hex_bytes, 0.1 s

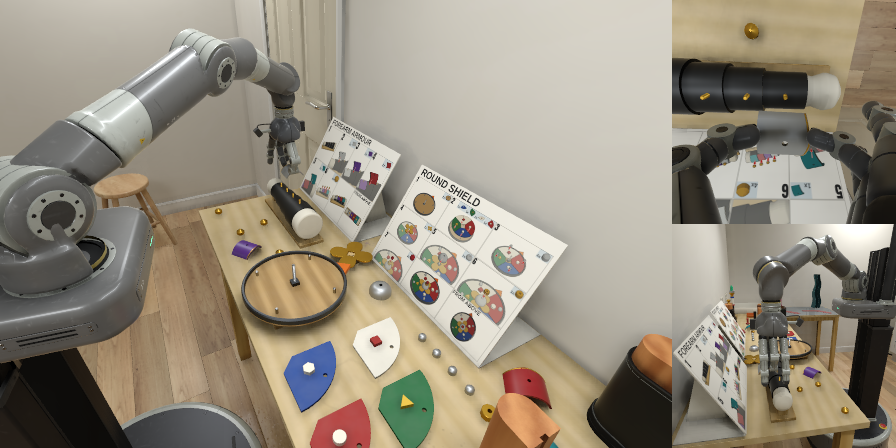R -161 500 1144, -1 100 1, -45 -2 89, 49, tips 0 -38 161, 30 95 176, 0 35 163, -30 95 176. Base. Camera 657, 0 53 85, 100 0 0

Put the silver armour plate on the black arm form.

7FB7FF7FB800800800C61800800800800800800800800800800800800800800800
